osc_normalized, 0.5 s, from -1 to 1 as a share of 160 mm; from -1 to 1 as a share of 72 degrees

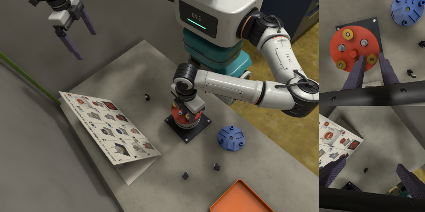R 541 -226 362, 0 0 -100, -82 -58 0, 128. L 420 214 153, 0 0 -100, 11 99 0, 33. Base. Camera 654 481 866, -22 -47 -86, -74 65 -16

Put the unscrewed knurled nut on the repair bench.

[0.000, 0.000, 0.000, 0.000, 0.000, 0.000, -1.00, -0.001, -0.001, -0.004, -0.003, 0.001, -0.504, 0.48, 0.000, 0.000, 0.000]
